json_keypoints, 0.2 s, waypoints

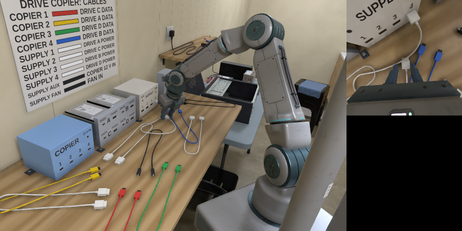R 624 85 20, 32 4 -95, 14 -99 0, 33. Base. Camera -248 565 548, 76 -45 -47, -48 -88 6
{"arm": {"points": [585.4, 79.9, 133.3, 620.0, 110.9, 19.5, 627.4, 58.6, 19.8]}, "base": [0.0, 0.0, 0.000]}

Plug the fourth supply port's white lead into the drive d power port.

{"arm": {"points": [572.5, 81.0, 125.8, 619.8, 113.9, 17.3, 627.1, 61.7, 17.4]}, "base": [-0.1, 0.0, 0.000]}
